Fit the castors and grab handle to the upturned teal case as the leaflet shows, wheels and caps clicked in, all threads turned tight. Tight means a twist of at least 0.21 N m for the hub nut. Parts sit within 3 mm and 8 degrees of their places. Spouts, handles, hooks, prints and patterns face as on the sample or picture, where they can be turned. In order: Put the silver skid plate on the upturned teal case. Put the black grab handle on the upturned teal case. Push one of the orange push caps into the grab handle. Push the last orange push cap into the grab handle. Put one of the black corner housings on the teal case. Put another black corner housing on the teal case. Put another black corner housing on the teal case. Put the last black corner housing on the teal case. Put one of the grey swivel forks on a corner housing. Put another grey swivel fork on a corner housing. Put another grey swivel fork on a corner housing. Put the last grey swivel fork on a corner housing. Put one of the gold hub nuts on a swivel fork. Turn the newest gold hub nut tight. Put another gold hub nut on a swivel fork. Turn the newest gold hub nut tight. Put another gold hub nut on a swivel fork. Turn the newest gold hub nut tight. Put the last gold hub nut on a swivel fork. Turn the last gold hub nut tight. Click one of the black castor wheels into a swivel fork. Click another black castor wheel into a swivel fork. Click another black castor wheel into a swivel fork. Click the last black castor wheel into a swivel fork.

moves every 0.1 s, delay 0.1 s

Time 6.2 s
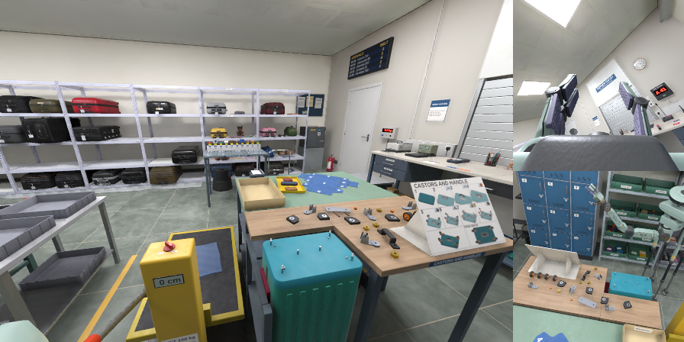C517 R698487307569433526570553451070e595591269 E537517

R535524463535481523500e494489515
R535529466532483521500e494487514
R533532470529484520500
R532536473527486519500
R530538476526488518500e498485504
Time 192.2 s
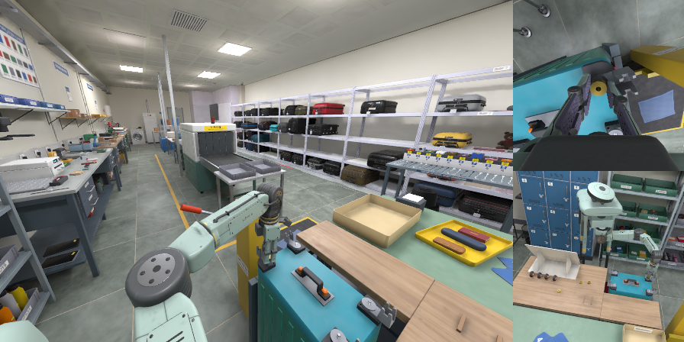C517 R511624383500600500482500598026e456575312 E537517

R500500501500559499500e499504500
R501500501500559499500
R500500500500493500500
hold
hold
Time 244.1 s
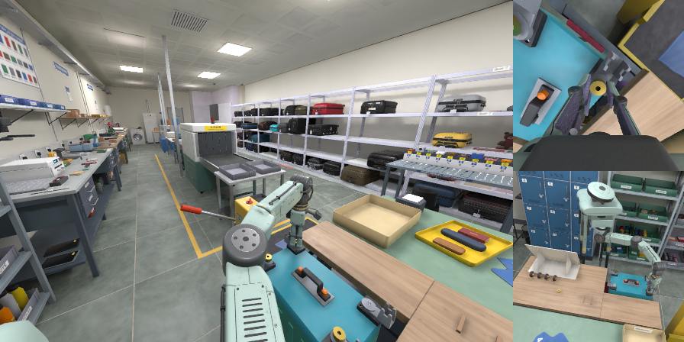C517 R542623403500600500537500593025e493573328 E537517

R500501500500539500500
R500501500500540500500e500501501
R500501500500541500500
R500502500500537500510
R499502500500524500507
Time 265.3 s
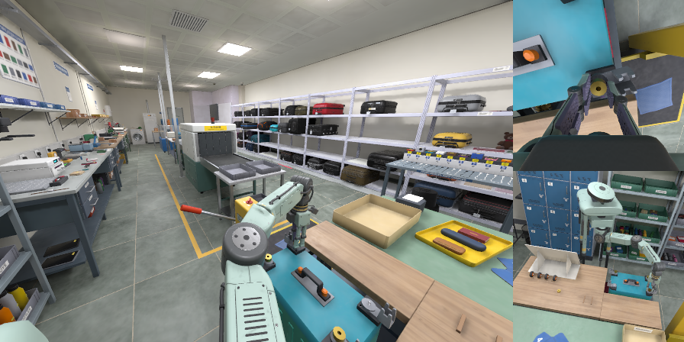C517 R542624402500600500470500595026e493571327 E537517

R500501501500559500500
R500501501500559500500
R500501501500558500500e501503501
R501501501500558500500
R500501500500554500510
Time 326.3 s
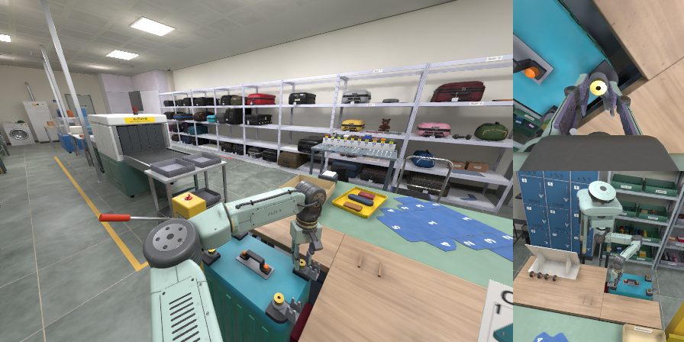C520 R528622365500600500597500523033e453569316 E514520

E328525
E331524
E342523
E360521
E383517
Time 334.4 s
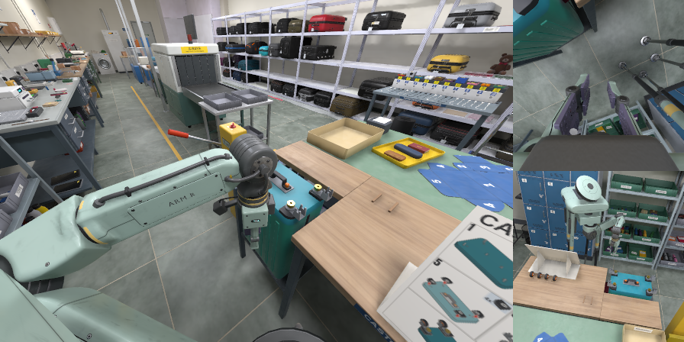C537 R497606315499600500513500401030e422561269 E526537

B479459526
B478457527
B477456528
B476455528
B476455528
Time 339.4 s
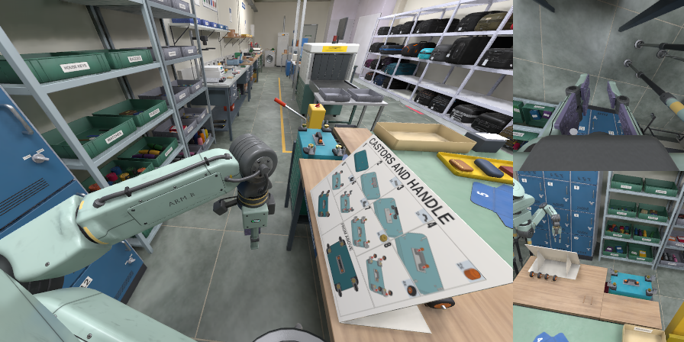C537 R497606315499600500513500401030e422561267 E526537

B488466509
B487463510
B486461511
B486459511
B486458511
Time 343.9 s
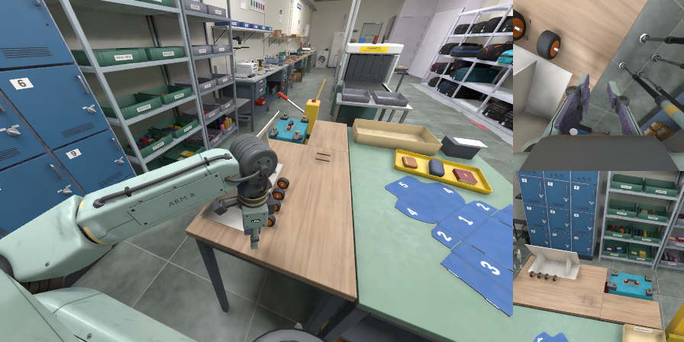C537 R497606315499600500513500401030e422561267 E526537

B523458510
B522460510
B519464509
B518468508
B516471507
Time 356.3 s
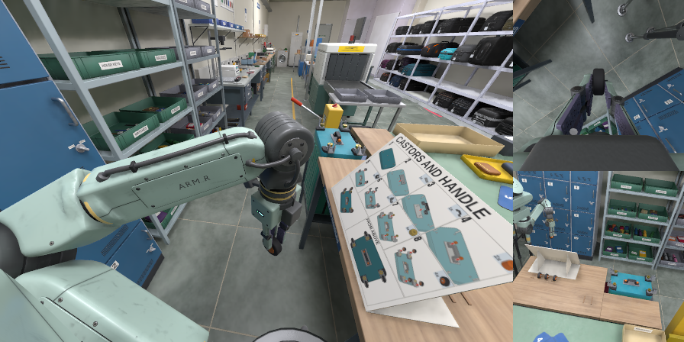C537 R509594306500600500428500431019e428553272 E526537

B504511497
B503508498
hold
B501502499
B502503497
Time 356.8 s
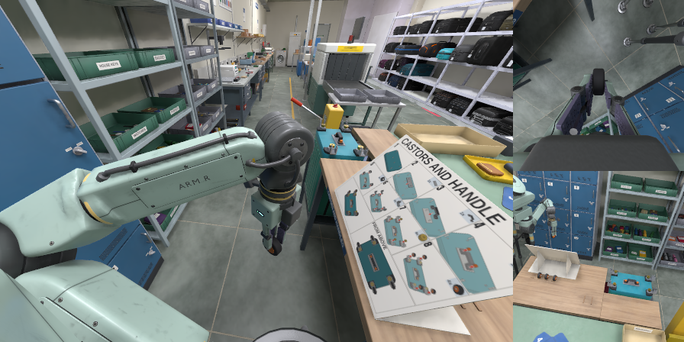C537 R509594306500600500428500431019e427553273 E526537

B505506495
B508509493
B511513490
B514515488
B516518486
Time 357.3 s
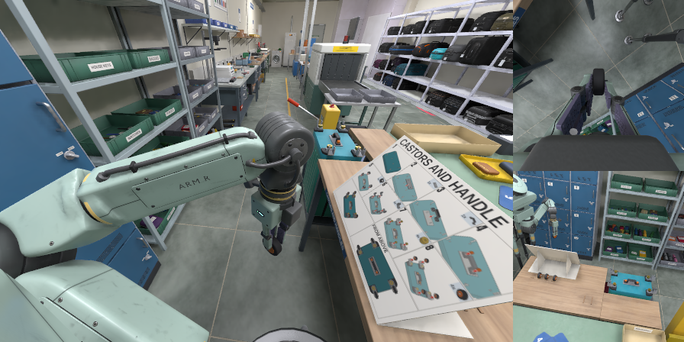C537 R509593306500600500428500431019e427553272 E526537

B519521484
B521523482
B524526480
B525528478
B527530476
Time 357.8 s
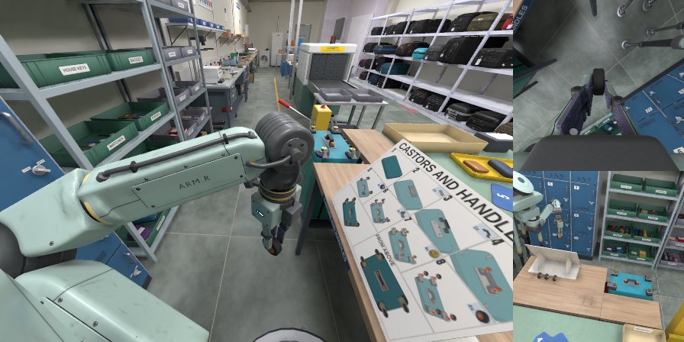C537 R509593306500600500428500431019e427553271 E526537

B529532474
B532534472
B533536471
B535539470
B537541468
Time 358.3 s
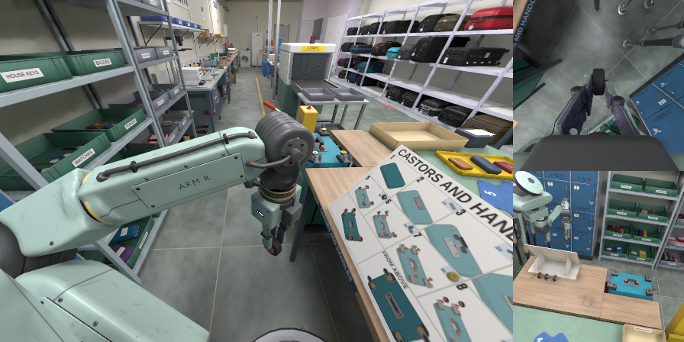C537 R508593306500600500428500431019e427553270 E526537

B538541467
B539542466
B541544465
B542545465
B543546464
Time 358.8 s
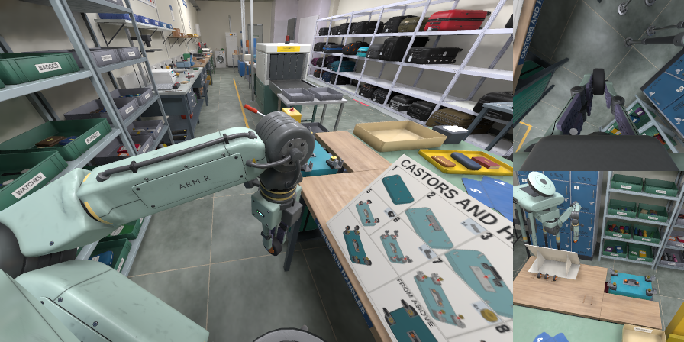C537 R509593306500600500428500431019e427553269 E526537

B543546463
B543546462
B543546462
B543547463
B543547463
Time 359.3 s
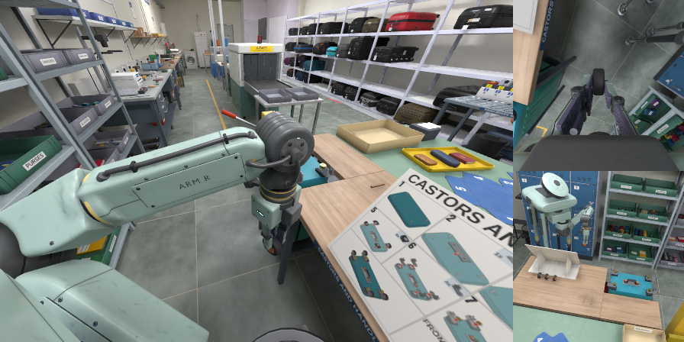C537 R509593306500600500428500431019e427553269 E526537

B543546463
B543546463
B542545464
B542546464
B541544465
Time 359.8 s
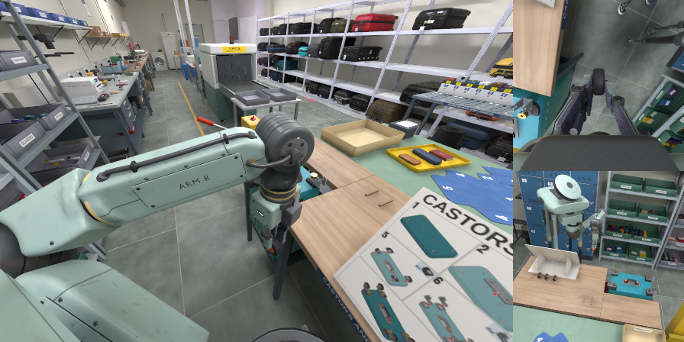C537 R509593306500600500428500431019e427553270 E526537

B540543466
B539541467
B536539469
B535538469
B533537471
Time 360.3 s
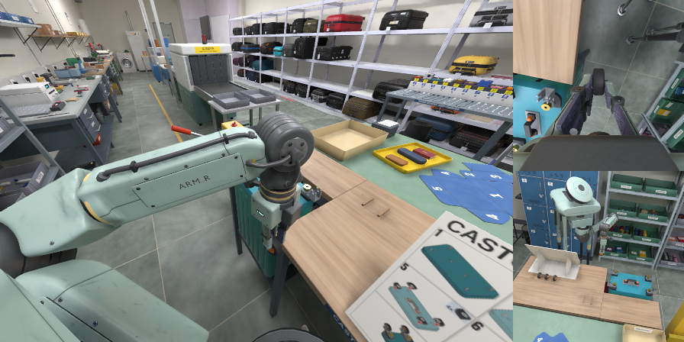C537 R509594306500600500428500431019e427553270 E526537

B532536472
B530533474
B528531475
B526528477
B524526479
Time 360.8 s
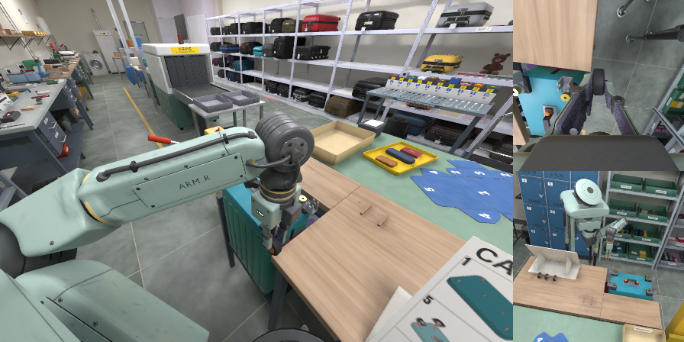C537 R508593306500600500428500431019e427553271 E526537

B521523482
B519522484
B516519486
B514516488
B511512490
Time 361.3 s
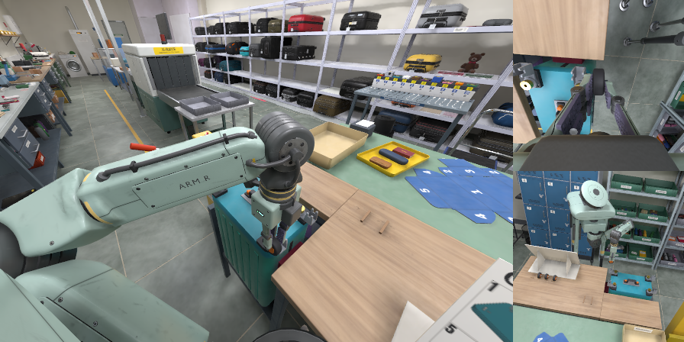C537 R509594306500600500428500431019e427553272 E526537

B509510492
B506507494
B504504496
hold
hold
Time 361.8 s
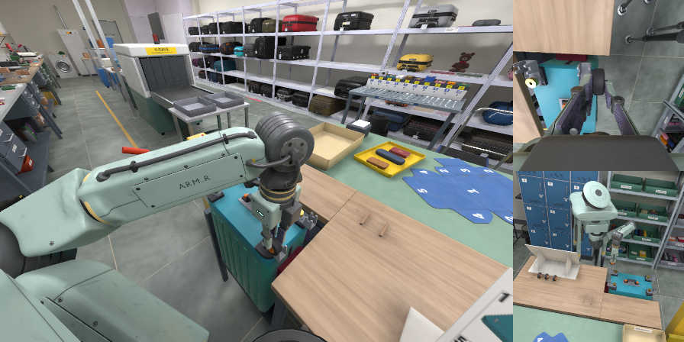C537 R509594306500600500428500431019e427553273 E526537

hold
hold
hold
R507501507500501500500
R514503513500502500500
R516506515500502500500
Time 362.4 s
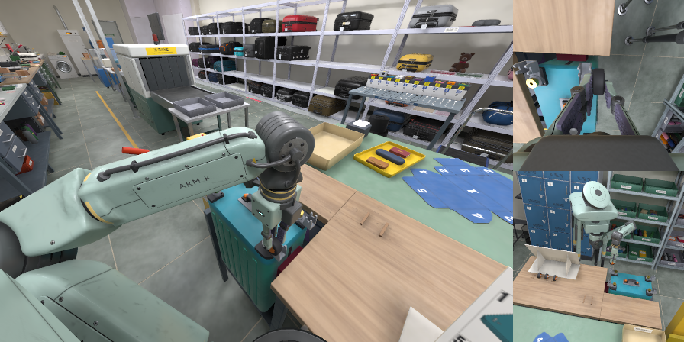C537 R509594307500600500428500431019e428552274 E526537

R513507512500502500500
R507505507e505497508
R504502504
hold
hold
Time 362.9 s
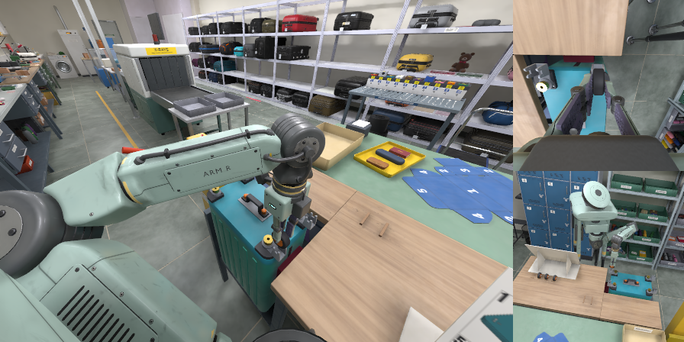C537 R515596312499600499426499433019e432551281 E526537

hold
hold
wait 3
R500507500
R499515500
R499518499
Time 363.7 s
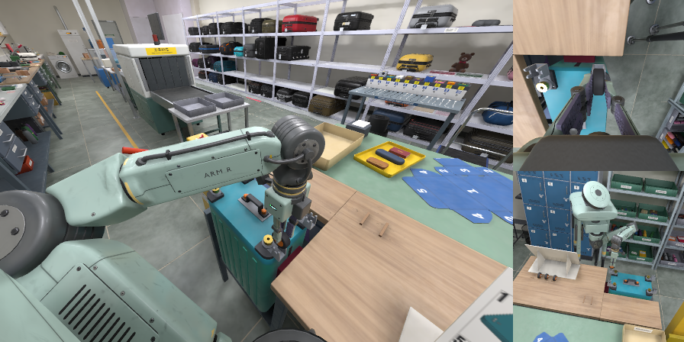C537 R515598312500600500426499433019e432551282 E526537

R499516500
R500515500e498504499
R500515500
R500513500
R500511500
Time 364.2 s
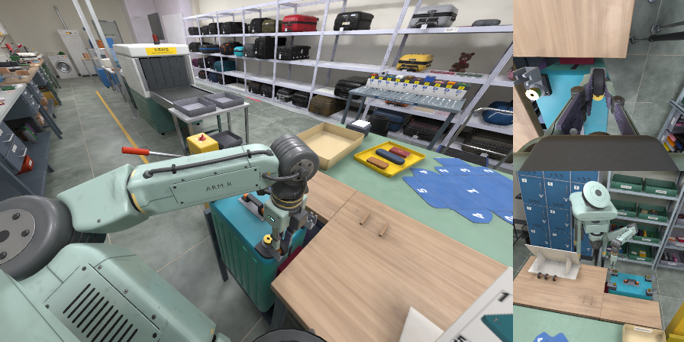C537 R515606312500600500426499433019e430554282 E526537

R500511500
R500510500
R500512500
R499515501
R499516501
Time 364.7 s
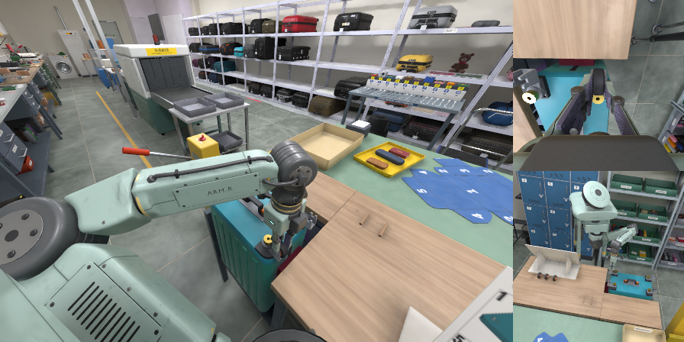C537 R515609313500600500426500433019e430556284 E526537

hold
hold
R500511500e499499498
R500506500
R499502500
R499499501
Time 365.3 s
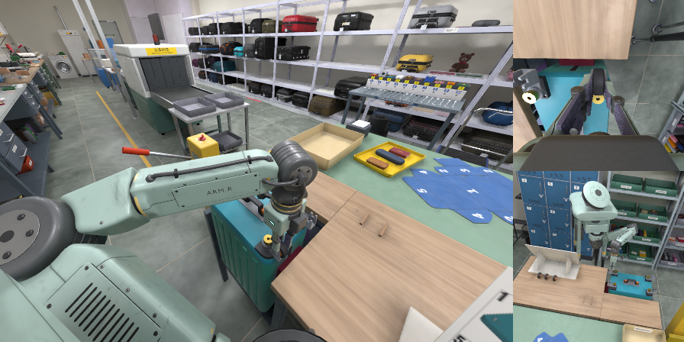C537 R515608312500600500426500433019e430555283 E526537

R499498501
hold
hold
R499499500
R500500500500499500511
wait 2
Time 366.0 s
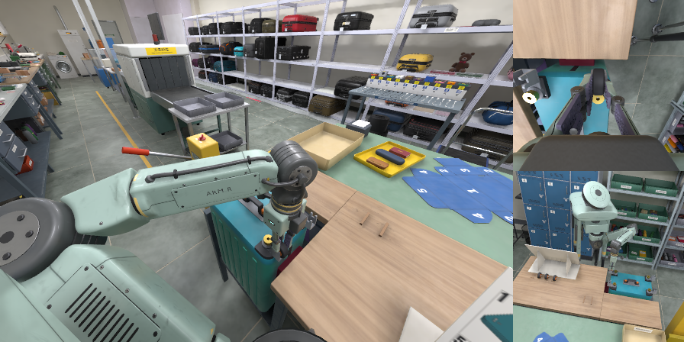C537 R515608312500600500426500433019e430556282 E526537

hold
hold
hold
R500492500500501500500
R500483500500502500508
R500477500500505500500
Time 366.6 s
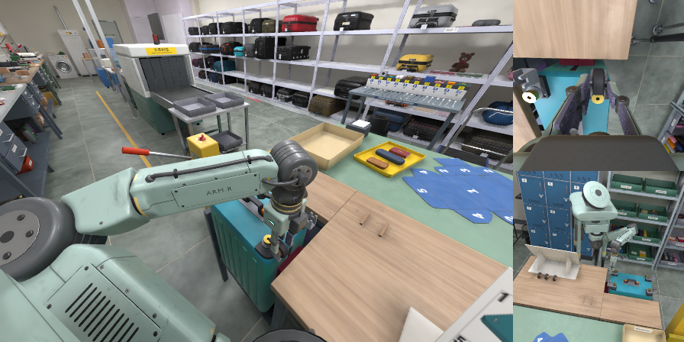C537 R515607312500600500426500433030e430555282 E526537

R500479500500508500500e503494500
R500487500500508500500
R500494500500507501500
R500499500
hold
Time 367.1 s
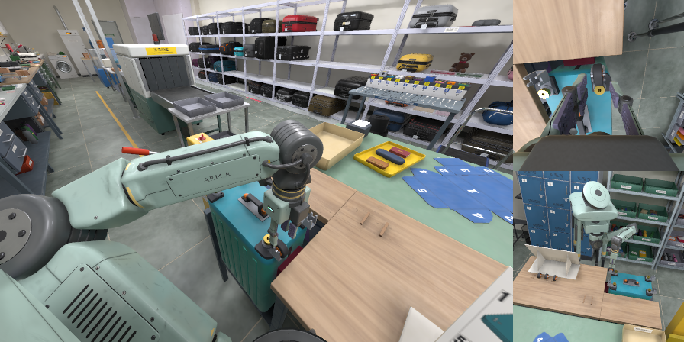C537 R515599312500600500419500442038e431553283 E526537

hold
B501501500
R500500500 B507506500
B518514500
B526520500
B526519500
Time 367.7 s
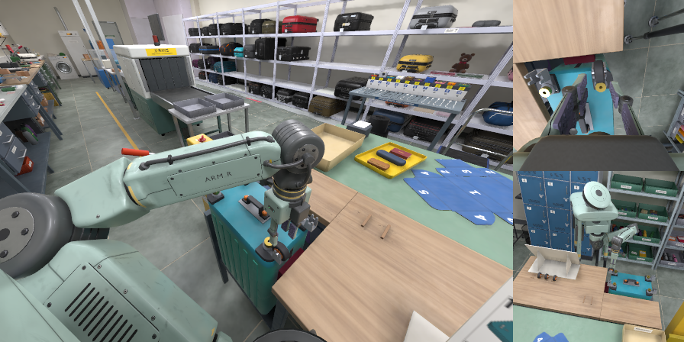C537 R515599312499600500418499442038e431554284 E526537

B515511500
hold
hold
hold
hold
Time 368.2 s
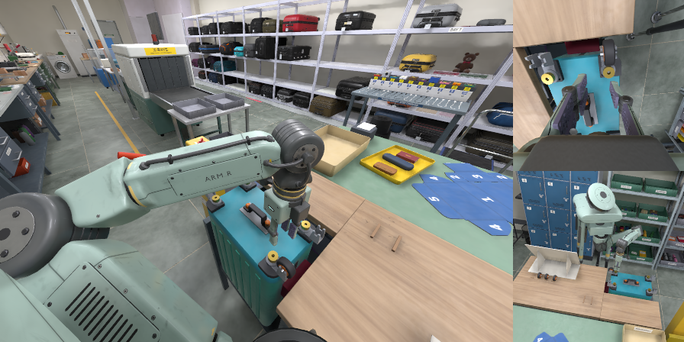C537 R515599312499600500418499442038e431554283 E526537

hold
hold
R513500496500503500500
R528501491500507500500
R542501486500511500500e527484532
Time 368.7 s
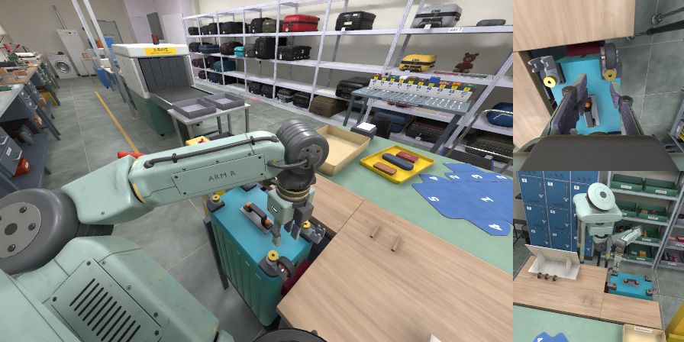C537 R518599311499600500417499444038e432553284 E526537

R550501483500513500500e536483539
R553501482500514500500e544494549
R554501481500514500500e550501552
R554501480499514499500e556507551
R554501479499515499500e559502542
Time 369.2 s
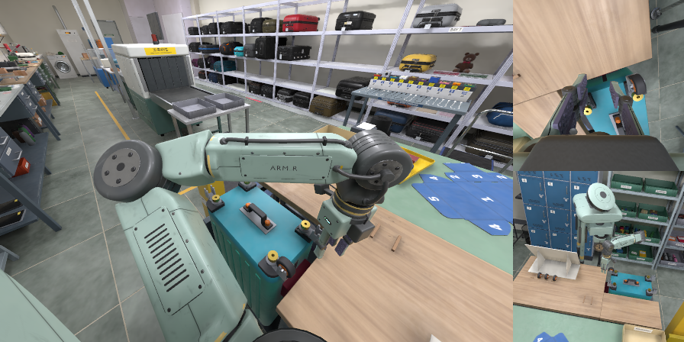C537 R544599302498600500406499465038e452548306 E526537

R554501479499515499500e564505538
R553501478500514499500e566506532
R552501477500514499500
R553501476500515499500
R552500476500515499500e567502511
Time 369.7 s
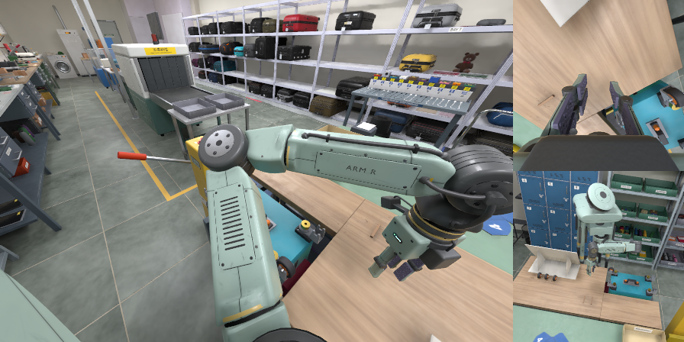C537 R571600290499600500400499491038e486549324 E526537

R551500474500515499500e568509509
R550501473500515499500e566507502
R550501472500515499500e563502495
R549501470500515499500e559499489
R548501469500514499500e556498485
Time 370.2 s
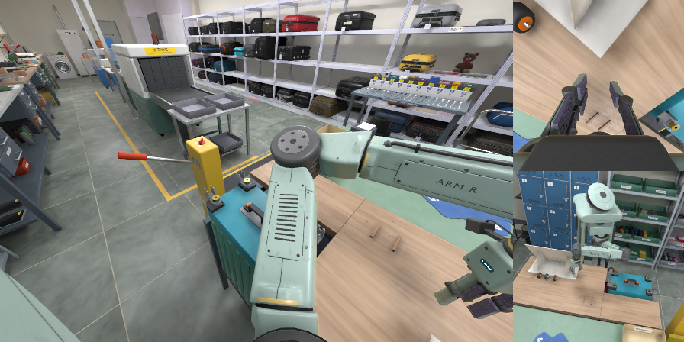C537 R597600276498600500402498518038e521551326 E526537

R547501467500515499500e555500482
R545500465500515499500e554501478
R542500462499514499500e550502475
R540501460499514499500e548502472
R538501459500514499500e545502470
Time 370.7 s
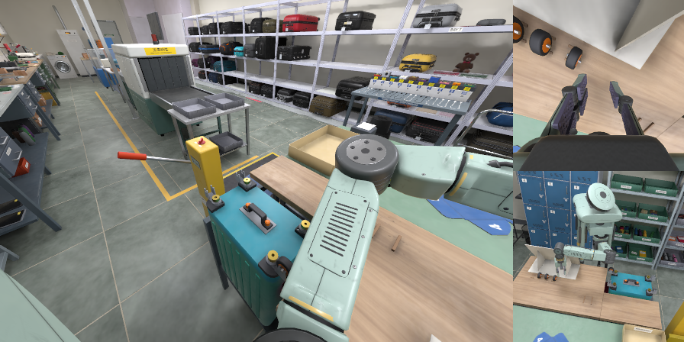C537 R620600257498600500409498542038e549551315 E526537

R538501456500515499500e544503466
R537502456500514499500e541505464
R536503456500514499500e539507462
R535506458500514499500e535507461
R534509460499513499500e531508461
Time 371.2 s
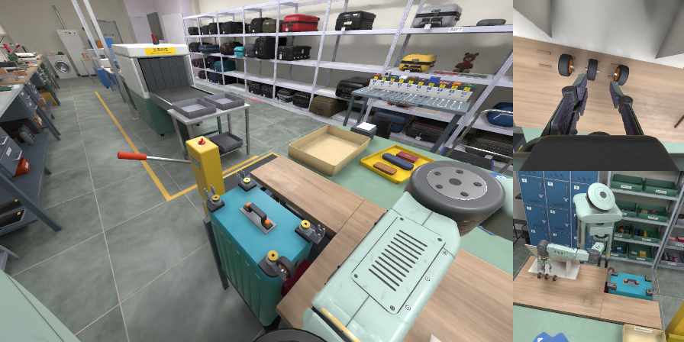C537 R639602234498600500423498564038e573553297 E526537

R527512469499510499500
R518513480500507499500
R509509492
R504504497499501499500
hold
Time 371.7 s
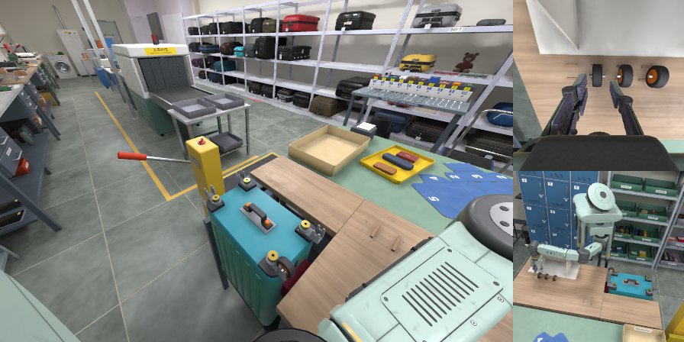C537 R649607222499600500432499574038e584557282 E526537

hold
hold
hold
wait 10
R499507498500501500500
R498515497
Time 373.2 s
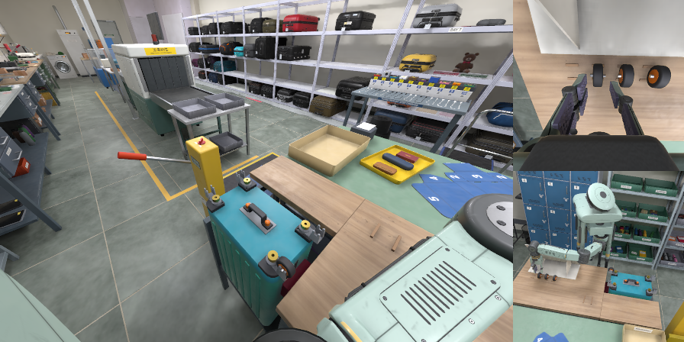C537 R649607222499600499432500574038e583558283 E526537

R499519497
R500516499500500499471
R500510500
R499505500
R500502500
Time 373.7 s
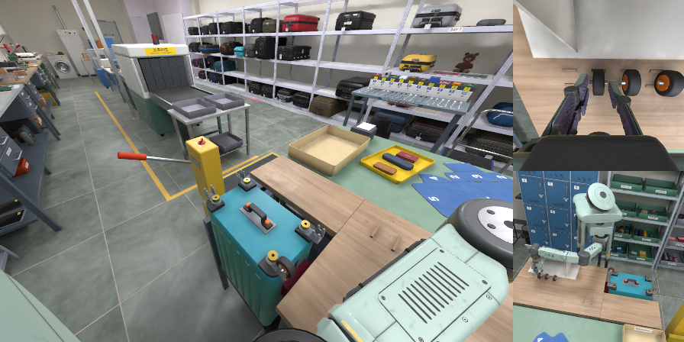C537 R649614221500600500433500574030e584561284 E526537

hold
hold
hold
hold
R499486501e498490498
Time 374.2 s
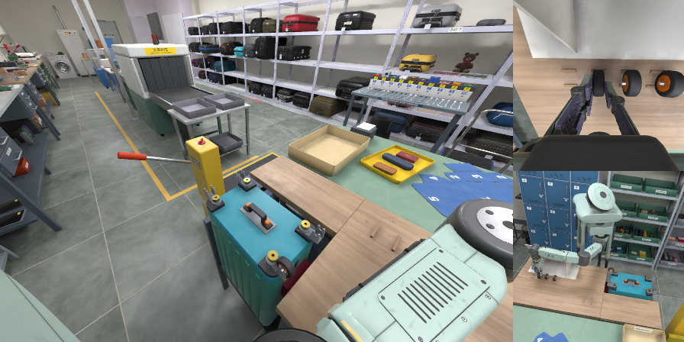C537 R649614221500600500433500574019e584562284 E526537

R497472503500499500500e496483498
R490459511500495500500e489478506
R482458521500491501500e482477515
R472465533500487501500e473479528
R466480539500485501500e468485536
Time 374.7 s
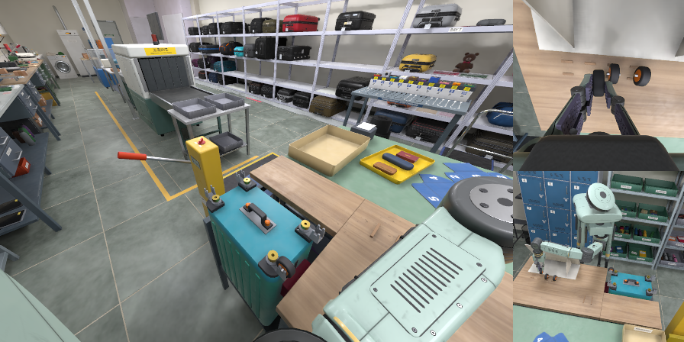C537 R645600226500600500428500570019e579553287 E526537

R463491543501483501500e462490541
R461497544501482501500e459493540
R460500545500482501500e455495539
R461500544500482501500e454496535
R461500545500481501500e451497532
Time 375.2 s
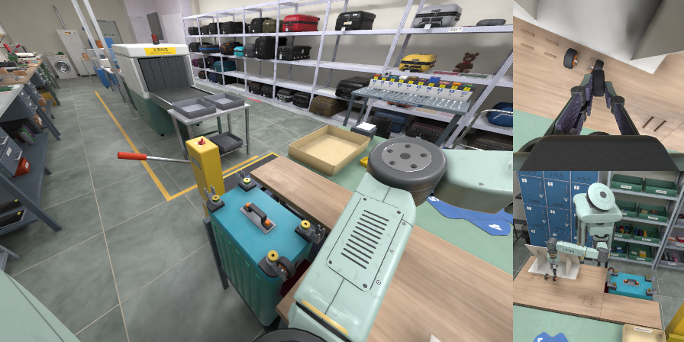C537 R624595249500600500410500543019e560548307 E526537

R461500543500482501500e450498528
R460500545500482501500e447499525
R459500544500482501500e445500522
R459501542500482501500e445502518
R458500543500481501500e442501514
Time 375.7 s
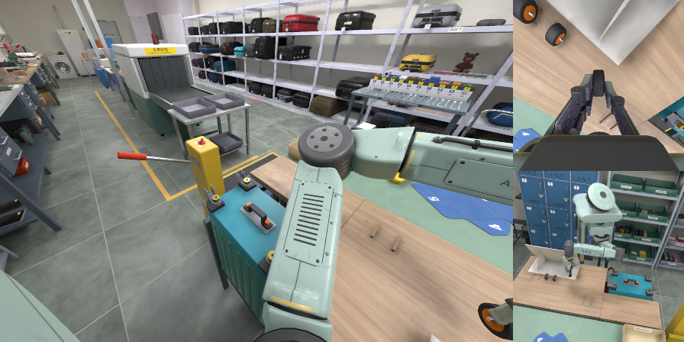C537 R604594272500600500401500512019e533547321 E526537

R457500542500481501500e442503510
R457500542501481501500e442504507
R456500540501482501500e442505503
R457500539500482501500e443506499
R456500538500482501500e444507495
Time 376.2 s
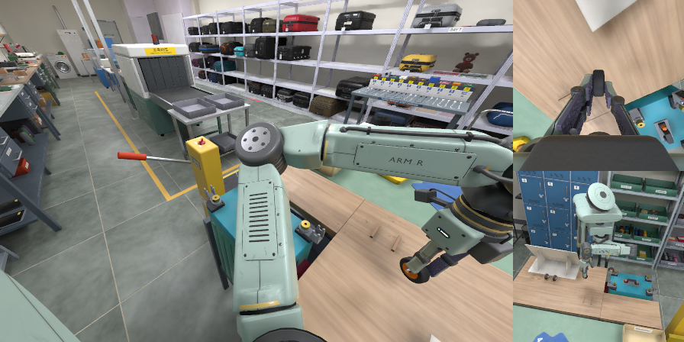C537 R582594293500600500402500479019e503549327 E526537

R455500538500482501500e444508492
R454500538500482500500e445509488
R455500537500482500500e449509485
R455501536501482501500e453509483
R456501535501483501500e458508482
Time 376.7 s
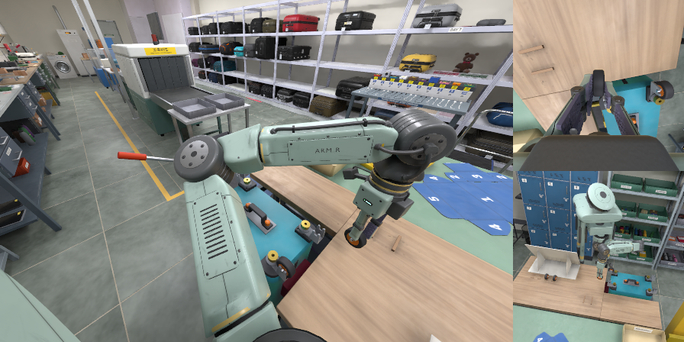C537 R559594312500600499414500449019e474554322 E526537

R464503529500486501500e467507484
R474504521500490501500
R487503511501494501500
R495501505
R499500502
